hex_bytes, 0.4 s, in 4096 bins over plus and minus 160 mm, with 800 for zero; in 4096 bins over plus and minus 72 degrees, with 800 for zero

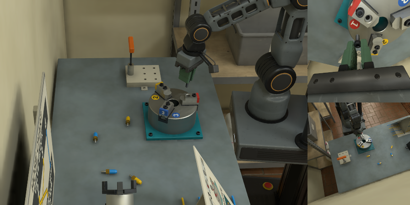R 155 1002 1391, -11 99 0, -61 -7 -79, 12. Base. Camera 1162, 3 63 78, 100 -5 0

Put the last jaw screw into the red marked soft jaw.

8FE96983E84D8825D0FF5800800800
